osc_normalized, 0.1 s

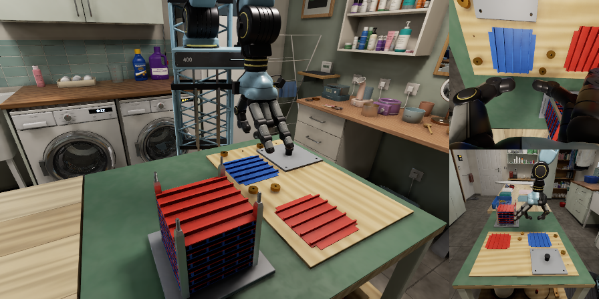R 590 144 154, 2 0 -100, 92 39 2, 31, tips 0 -28 158, 30 123 159, 0 26 160, -30 123 158. Base. Camera 1213 17 413, -89 7 -44, 7 100 1

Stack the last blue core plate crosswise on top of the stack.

[-0.055, 0.026, -0.145, 0.000, 0.000, 0.000, 0.60, 0.000, 0.000, 0.000, 0.000, 0.000, 0.000, 0.000, 0.000, 0.000, 0.000, 0.000, 0.000, 0.000, 0.000, 0.000]
